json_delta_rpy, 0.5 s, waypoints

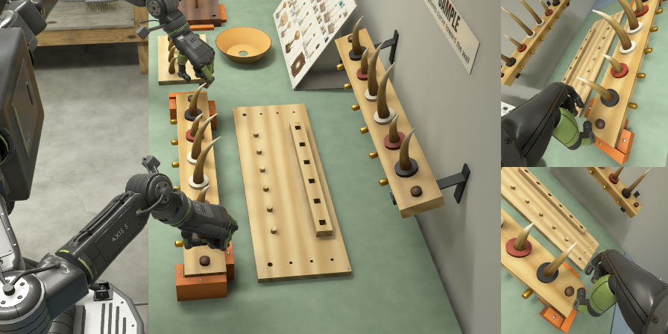R 455 -255 102, 1 1 -100, 98 18 1, 17, tips 18 24 107, 17 69 108, 6 44 74, -10 40 66, -21 39 59. L 457 283 100, 0 -1 -100, -76 65 -1, 17, tips 18 -24 108, 17 -68 108, 6 -43 74, -10 -41 66, -22 -39 59. Base. Camera 419 -1076 1089, 10 72 -69, 99 -12 2

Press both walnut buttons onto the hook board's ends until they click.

{"right": {"position": {"x": -14.6, "y": -3.2, "z": 47.8}, "rotation": {"roll": 0.0, "pitch": -1.7, "yaw": -0.4}, "thumb": {"thumb_x": -0.6, "thumb_y": 0.0, "thumb_z": -0.1}, "index": {"index_x": 0.8, "index_y": -0.5, "index_z": -0.1}, "middle": {"middle_x": 0.0, "middle_y": 0.0, "middle_z": -0.3}, "ring": {"ring_x": 0.0, "ring_y": -0.1, "ring_z": -0.1}, "little": {"little_x": -0.6, "little_y": 0.1, "little_z": -0.5}}, "left": {"position": {"x": -12.0, "y": 9.1, "z": 47.0}, "rotation": {"roll": -1.5, "pitch": -1.6, "yaw": 0.1}, "thumb": {"thumb_x": 0.0, "thumb_y": -0.1, "thumb_z": -0.4}, "index": {"index_x": -0.2, "index_y": 0.1, "index_z": 0.0}, "middle": {"middle_x": 0.0, "middle_y": -0.2, "middle_z": -0.2}, "ring": {"ring_x": 0.1, "ring_y": 0.4, "ring_z": -0.4}, "little": {"little_x": 0.2, "little_y": 0.0, "little_z": 0.1}}, "base": {"forward": 0.2, "left": -0.2, "turn_left": 0.0}}
